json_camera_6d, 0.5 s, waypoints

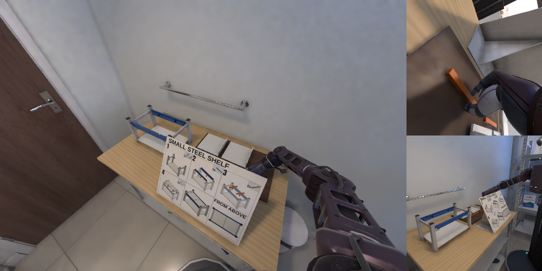R 238 212 724, -34 39 86, -74 45 -50, 10, tips 12 23 105, 13 55 105, 6 37 62, -8 34 55, -18 33 50. Base. Camera 663, 0 -74 -67
{"arm": {"position": [0.238, 0.212, 0.724], "rotation": [0.584, 0.800, -0.138, -0.739, 0.453, -0.499], "gripper": 0.010, "thumb": [0.012, 0.023, 0.105], "index": [0.013, 0.055, 0.105], "middle": [0.006, 0.037, 0.062], "ring": [-0.008, 0.034, 0.055], "little": [-0.018, 0.033, 0.050]}, "base": [0.000, 0.000, 0.000]}

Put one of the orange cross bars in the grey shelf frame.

{"arm": {"position": [0.238, 0.212, 0.724], "rotation": [0.585, 0.799, -0.139, -0.739, 0.454, -0.498], "gripper": 0.001, "thumb": [0.013, 0.030, 0.105], "index": [0.014, 0.048, 0.106], "middle": [0.006, 0.037, 0.062], "ring": [-0.008, 0.034, 0.055], "little": [-0.018, 0.033, 0.050]}, "base": [0.000, 0.000, 0.000]}
